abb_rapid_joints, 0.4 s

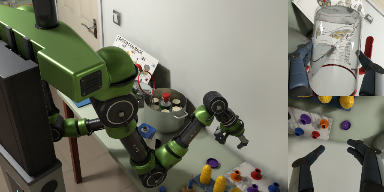R joints 22 15 126 -25 -101 -128, 524 -421 1065, 34 6 -94, -17 98 0, 58, tips 0 -38 146, 12 36 147, -12 37 146. L joints -38 -3 106 -113 -82 -67, 552 138 1066, 87 46 -18, -9 52 85, 111, tips 0 60 146, 12 -65 147, -12 -71 147. Torso joints 644. Base. Camera -380 -765 1902, 61 55 -57, 69 -72 3
T_ROB_R: MoveAbsJ [22.0,15.2,125.6,-24.5,-101.4,-128.1], vmax, fine, tool0;
T_ROB_R: g_MoveTo 57.5;
T_ROB_R: Set_thumb [0.0,-38.1,145.8];
T_ROB_R: Set_index [11.5,36.4,146.7];
T_ROB_R: Set_middle [-11.5,36.6,146.5];
T_ROB_L: MoveAbsJ [-38.1,-3.3,106.0,-112.8,-81.9,-67.3], vmax, fine, tool0;
T_ROB_L: g_MoveTo 111.0;
T_ROB_L: Set_thumb [0.0,60.2,146.1];
T_ROB_L: Set_index [11.5,-64.9,146.8];
T_ROB_L: Set_middle [-11.5,-71.0,146.9];
Set_torso [644.5];
Set_base [0.0,0.0,0.0];

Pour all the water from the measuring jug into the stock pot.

T_ROB_R: g_MoveTo 58.2;
T_ROB_R: Set_thumb [0.0,-38.0,145.9];
T_ROB_R: Set_index [11.5,36.8,146.7];
T_ROB_R: Set_middle [-11.5,37.5,146.7];
T_ROB_L: MoveAbsJ [-38.1,-3.5,105.5,-115.1,-80.4,-68.7], vmax, fine, tool0;
T_ROB_L: g_MoveTo 96.1;
T_ROB_L: Set_thumb [0.0,38.4,147.5];
T_ROB_L: Set_index [11.5,-41.7,149.8];
T_ROB_L: Set_middle [-11.5,-55.8,151.4];
